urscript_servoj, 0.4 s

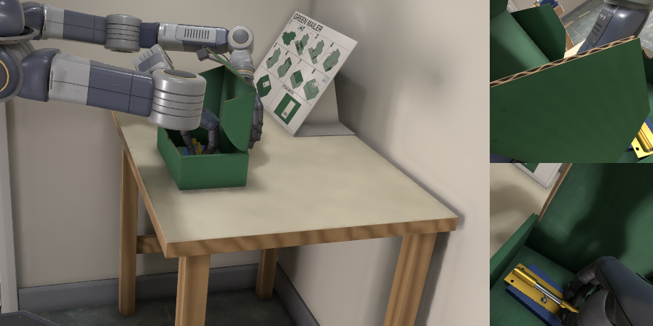R joints 21 85 -96 101 47 -86 92, 499 -38 834, 0 0 -100, 99 -15 -1, 10, tips 15 33 124, 21 60 126, 4 57 124, -13 53 121, -27 55 110. L joints 6 82 -74 32 111 -83 -67, 595 4 854, -14 -3 -99, 3 100 -4, 96, tips 15 11 124, 21 -104 125, 4 -105 125, -13 -105 122, -28 -103 103. Torso joints 468. Base. Camera 86 -1296 1389, 36 84 -40, 93 -35 9
servoj([0.3636, 1.4885, -1.6713, 1.7590, 0.8250, -1.4936, 1.6133]) # right
rq_move(228) # right
set_thumb([0.015, 0.033, 0.124]) # right
set_index([0.021, 0.060, 0.126]) # right
set_middle([0.004, 0.057, 0.124]) # right
set_ring([-0.013, 0.053, 0.121]) # right
set_little([-0.027, 0.055, 0.110]) # right
servoj([0.1118, 1.4296, -1.2844, 0.5526, 1.9329, -1.4520, -1.1708]) # left
rq_move(0) # left
set_thumb([0.015, 0.011, 0.124]) # left
set_index([0.021, -0.104, 0.125]) # left
set_middle([0.004, -0.105, 0.125]) # left
set_ring([-0.013, -0.105, 0.122]) # left
set_little([-0.028, -0.103, 0.103]) # left
set_torso([0.468])
set_base([0.000, 0.000, 0.0000])

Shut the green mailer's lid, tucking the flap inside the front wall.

servoj([0.3893, 1.4858, -1.6754, 1.7777, 0.8223, -1.4912, 1.6075]) # right
rq_move(255) # right
set_thumb([0.016, 0.043, 0.121]) # right
set_index([0.020, 0.051, 0.123]) # right
set_middle([0.004, 0.056, 0.124]) # right
servoj([0.1108, 1.4300, -1.2843, 0.5510, 1.9329, -1.4524, -1.1711]) # left
set_index([0.022, -0.104, 0.125]) # left
set_base([0.000, 0.000, 0.0002])
